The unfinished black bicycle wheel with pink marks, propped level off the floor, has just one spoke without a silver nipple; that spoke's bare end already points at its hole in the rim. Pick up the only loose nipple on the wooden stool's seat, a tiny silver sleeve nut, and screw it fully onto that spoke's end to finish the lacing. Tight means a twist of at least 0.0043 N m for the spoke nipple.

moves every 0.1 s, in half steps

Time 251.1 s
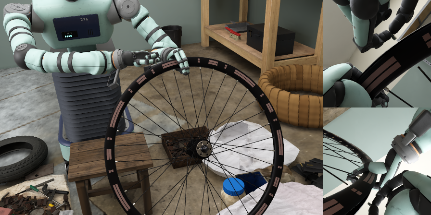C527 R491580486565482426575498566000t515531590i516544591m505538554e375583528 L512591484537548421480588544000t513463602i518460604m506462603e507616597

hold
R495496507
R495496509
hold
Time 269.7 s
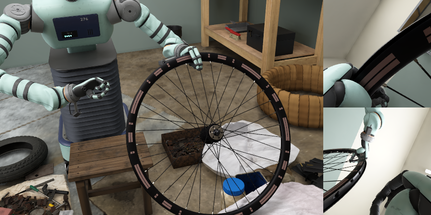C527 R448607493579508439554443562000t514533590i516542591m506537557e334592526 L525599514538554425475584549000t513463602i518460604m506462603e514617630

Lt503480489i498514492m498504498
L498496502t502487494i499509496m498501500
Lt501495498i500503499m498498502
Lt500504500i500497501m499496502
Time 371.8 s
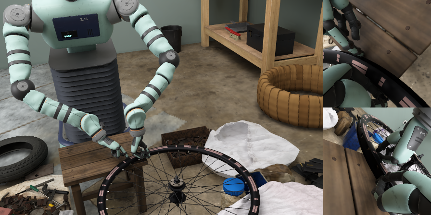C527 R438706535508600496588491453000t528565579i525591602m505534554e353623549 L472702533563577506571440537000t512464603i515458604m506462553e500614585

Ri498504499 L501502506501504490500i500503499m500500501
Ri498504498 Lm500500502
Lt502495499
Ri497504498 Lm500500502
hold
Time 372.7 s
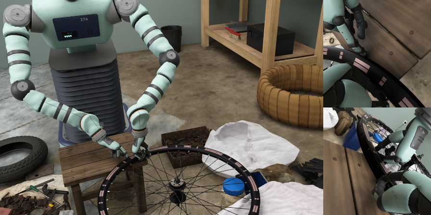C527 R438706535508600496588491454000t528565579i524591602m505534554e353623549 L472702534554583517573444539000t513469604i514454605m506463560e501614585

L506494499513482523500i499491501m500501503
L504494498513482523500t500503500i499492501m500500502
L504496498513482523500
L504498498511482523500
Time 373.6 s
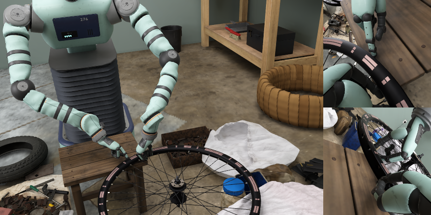C527 R438706535508600496588491453000t528565579i523593602m505534554e353623549 L473702533529589535577457547005t512473604i513448606m506463563e501613585

Ri502502499
Lt501500500
hold
L500498500502498498500i500501500
L498500498504498496500t502501500
L498502498503498494500
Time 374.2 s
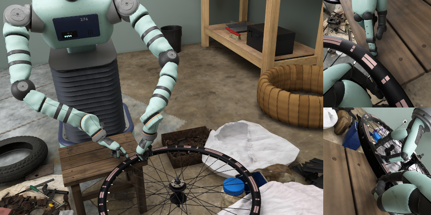C527 R438706535508600496588491453000t528565579i524594601m505534554e353623549 L473702533530588536576455547004t512473604i513449606m506463563e500613584

hold
hold
Lt501499500i500501500
Ri501500500 Lt500496500i500504500
hold
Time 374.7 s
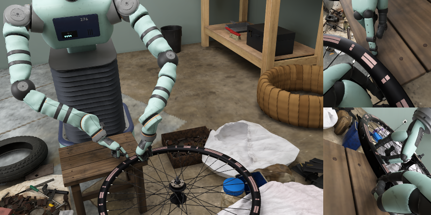C527 R438706535508600496588491453000t528565579i525594601m505534554e353623549 L473703533532587537575453547003t513472604i513451605m506463563e499614583

Ri500499500 L498496502t500496500i501505500
Lt500496500
Ri499498500 Lt501496500i500500499
Ri499498501 Lt501496500i500500499
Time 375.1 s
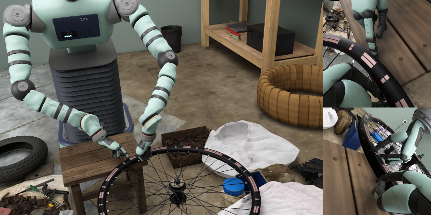C527 R438706535508600496588491453000t528565579i525594601m505534554e353623549 L473703533532587537575453547000t512468604i514453606m506463563e499614583

Ri499498501 Lt501496500
Ri500498501 Lt500499500i500502500
Lt501497499i501506499m500500498
Ri500498501 Lt501498499i501505499m500500497
Lt501497499i501506498
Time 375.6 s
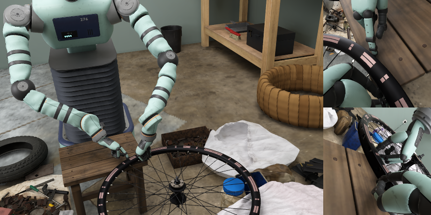C527 R438706535508600496588491453000t528565579i524593602m505534554e353623549 L473703533532587537575453547000t512465604i513453606m506463562e499614583

Ri500498501 Lm500500497
hold
Lm500500498
hold
L498496500504498498500
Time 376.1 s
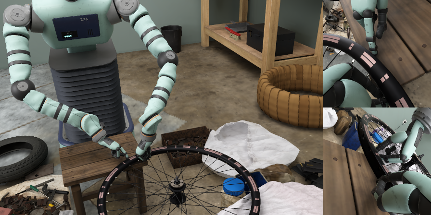C527 R438706535508600496588491453000t528565579i524593602m505534554e353623549 L473703533532587538575453547000t513464604i514453605m506463558e499614583

Ri500498500 L498496500505498493500
L496496500505500489500
Ri500498500 L496494498507500489500
Ri500498501 L494494499507498489500m500500499
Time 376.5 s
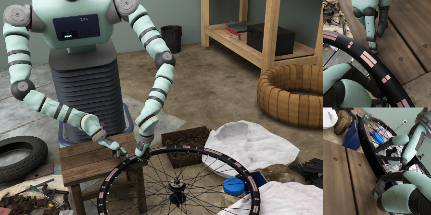C527 R438706535508600496588491453000t528565579i524592602m505534554e353623549 L473703532537583542571445545000t513465604i514454605m506463558e496613580

Ri500497501 L494496499507498489500t501497499
L496496498507498489500t501496499i501505499
Ri500498501 L498496500507498489500t501495498i501506498m500500499
L496496500507500489500
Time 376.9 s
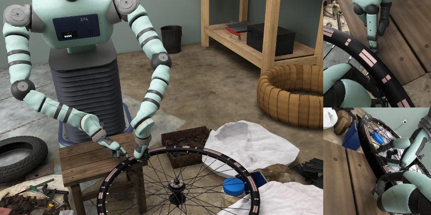C527 R438706535508600496588491453000t528565579i524591602m505534554e353623549 L472703532543577547565437543000t513463604i514454605m506463556e492613577

Ri499498501 L498496500507500489500t501497499
Ri499499500
L498496502
hold
Lm500499500
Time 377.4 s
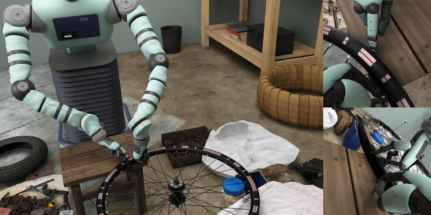C527 R438706535508600496588491453000t528565579i524592602m505534554e353623549 L472703532546575549563434541000t513463603i514454605m506464555e489613575

Ri500498501 Lt500499499i501506498
R496492504i501499501e501494494 L500494502493500509500t500499500i500502500
R493486507i501498501e495492491 L500492502485500524500t500501500i500499500m500501500
R488474501i501500500 L500492502481500530500t500501500m500501500
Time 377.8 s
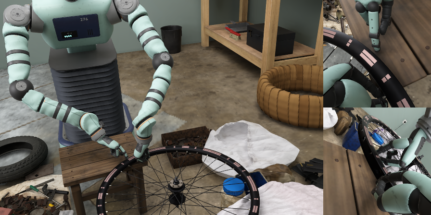C527 R437704536508600496588491453000t528565579i524590603m505534554e352622548 L472703532537583543570445546000t512464604i513453606m506463555e494613578

R485462492i500501500 L500492502481502530500t500501500i500498500
R492464487i500502499 L500494502481502530500e530504531
R506476485 L502494502480502533500
R514488484 L502494502480502533500
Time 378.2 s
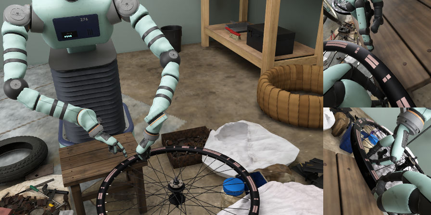C527 R437699532508600496588491453000t528565579i524592602m505534554e349619544 L472703532516594529581471551000t512465604i514452606m506464555e502614586

R518494484 L504494504480500533500
R513502488 L504496504479500531500t501499499
R504506496 L504496504481502530500t501499499
R500506500 L502496504486502520500
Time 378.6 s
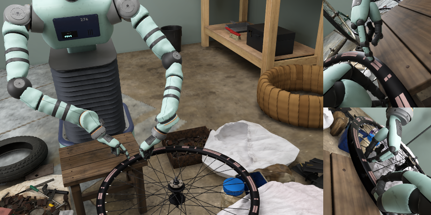C527 R439700530508600496588491453000t528565579i524592602m505534554e352618544 L472702532494599515585497553000t513465603i513452606m506464555e503618595

R498506500
R498504502
R498502502
Ri500499501
hold
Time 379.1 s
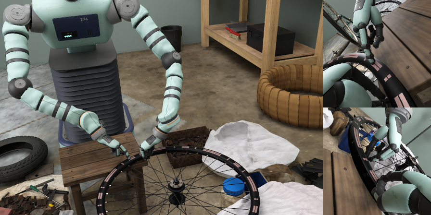C527 R440701530508600496588491453000t528565579i524594601m505534554e353619545 L472702532493599514585499553000t513465603i513452606m506464555e503619596

Ri500498501
hold
R498502500 L498496502500500502500
L500498504499494506500t500499500
R498504500i499498501 L505500506497484510500
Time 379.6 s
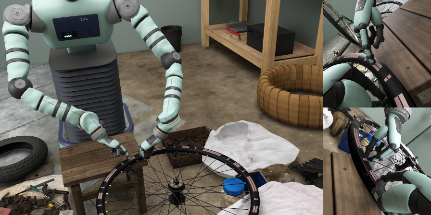C527 R440701530509600496588490453000t528565579i524593602m505534554e353619545 L472703532491599513584501554000t513465603i513452606m506464555e503619597

L505500507495480513500
Ri499497501 L503502506496480515500
R496504500 L498500502497488510500i500501499
L494498501
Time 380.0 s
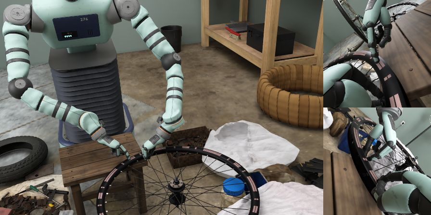C527 R440701530509599496588490453000t528565579i524593601m505534554e353619545 L472703533480598509576510564000t512465603i513451606m506464555e503622602

Ri499496502 L494494499
L496492498
L496490500t502499500
L496490500
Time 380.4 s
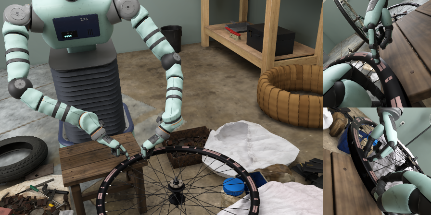C527 R440701530509599496588490453000t528565579i524593602m505534554e353619545 L471703532480598509576510565000t512466604i514452605m506464555e503622602

L496492498
Ri500496501 L494492499t503497500
L496490498t503497499
L500488502t503496499
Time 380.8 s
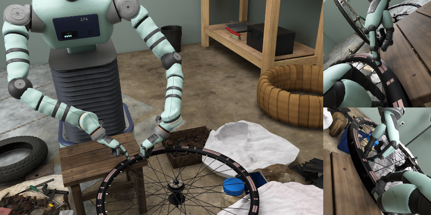C527 R440701530509599495588490453000t528565579i524592602m505534554e352619545 L471702532480598509576510564000t512467604i514452605m506464555e504621602

L509490507
L519496512t502497499
L515500510t501499499
Ri500496502 L504504504t500501500m500500501
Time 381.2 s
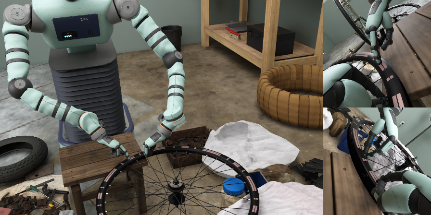C527 R440701530509599496588490453000t528565579i524592602m505534554e353620545 L473701533480598508576510564000t514463603i513452605m506464555e505621603

L498504500t499503500
L496506500t499503501i500500501
L496508500
L498510502t499502501i499499501m499500506
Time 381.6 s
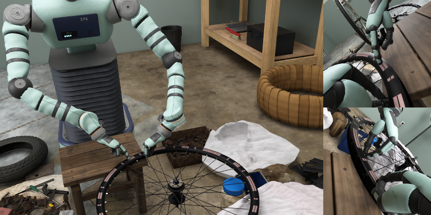C527 R440701530509599495588490453000t528565579i525592602m505534554e353619545 L473701533479598508576511564000t513466603i514455605m506464556e504621603

L498514502t500497499i500503499m499500504
Ri499497501 L498516502t500498499i500501499m500499501
Lt499503501i499495502m500499502
Li499493502m500500502
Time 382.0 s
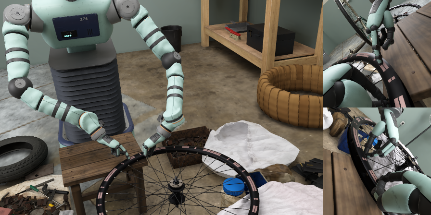C527 R439701530509599496588490453000t528565579i525593602m505534554e353619545 L473701532479597508576511565000t513467604i514458603m505463560e503621602

Ri499496502 Lt500502501i499492503
Ri498495502 Li498491503m500500501
Li498490503m500500501
Li498489504
Ri499496501 Li498488504
Ri499496501 Li497487503
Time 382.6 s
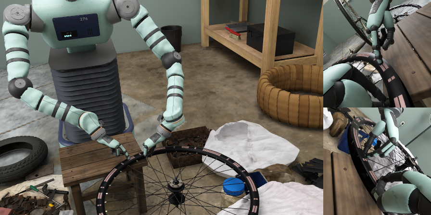C527 R439701530509599495588490453000t528565579i524592602m505534554e353619545 L473701533479597508576511565000t513469605i514456605m505464562e504621602

hold
L498514504i497486502
L498508504t500501500
L501500506i497487503
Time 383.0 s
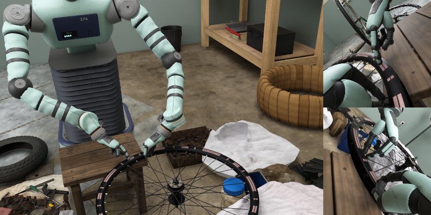C527 R439701530509599495588490453000t528565579i523592602m505534554e353620545 L473701533479598508576511564000t512469605i513452605m505464563e504621602

L498496504
Ri500496502 L498490502t501502500i499500500
L498490502i501507499
Li501508499
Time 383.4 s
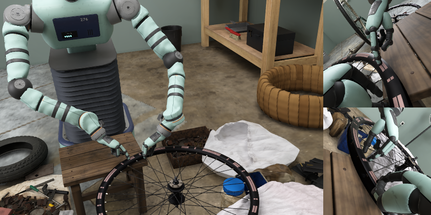C527 R440701530509599495588490453000t528565579i524592602m505534554e352620545 L473700533480598508576510564003t512469604i512444607m505463563e505621603

Ri500496501 Lt502501500i501507498
Lt502501500
hold
hold
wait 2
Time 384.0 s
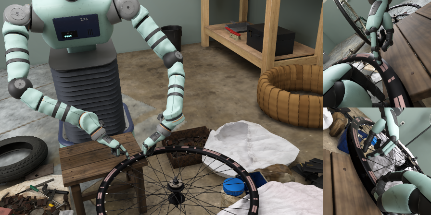C527 R440701530509599495588490453000t528565579i525592602m505534554e353619545 L473700533480598508576510564000t513470604i513452605m505463563e505621603

Ri499497501 L496496498498508500500t502503501i500497500
L494494497496516502500t501505501
R498508502 L492498497498512500500t500503500
L492504497t499501500
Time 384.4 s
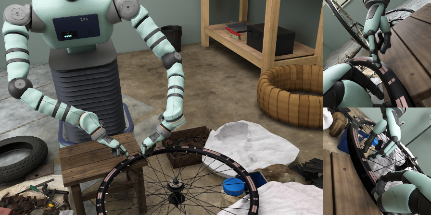C527 R440701530509599495588490453000t528565579i524592602m505534554e353619545 L472700532480598508580512558005t514474605i513449605m505463563e504621601

R496506500 L494508499500502500500
R496506500i499496502 L496508502
L498504502
Ri498496502
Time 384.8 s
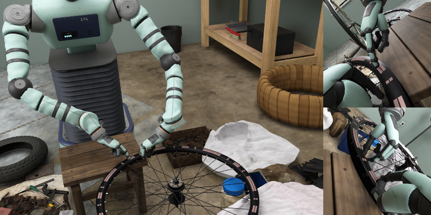C527 R440701530510599495588489453000t528565579i525592602m505534554e353620545 L471702532480598509581512558004t512473605i513449605m505463563e502622600

hold
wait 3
L500500502
hold
hold
